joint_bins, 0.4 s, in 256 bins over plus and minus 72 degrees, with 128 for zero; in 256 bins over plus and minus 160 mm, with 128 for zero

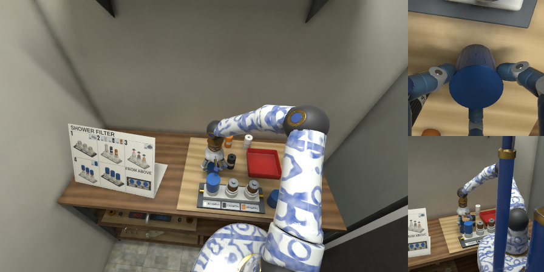R joints 17 55 49 102 -54 49 -8, 506 150 82, 0 1 -100, 39 92 1, 51, tips 0 -33 146, 29 17 146, -29 17 146. Torso joints 555. Base. Head 5 47. Camera 20 157 819, 68 5 -73, 8 -100 0

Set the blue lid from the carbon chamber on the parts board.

128 128 128 128 128 128 128 99 128 117 130 141 136 131 116 136 132 128 128 128 128 128 128
